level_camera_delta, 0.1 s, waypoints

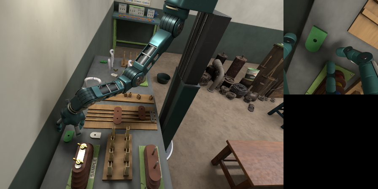R -231 638 424, 0 100 0, 100 0 7, 65, tips 0 -80 152, 18 10 153, -18 11 153. Base. Camera 699, 10 64 76, 99 -16 0

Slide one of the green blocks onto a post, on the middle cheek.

R500510500499500500497i498499500m502499500 B500500500
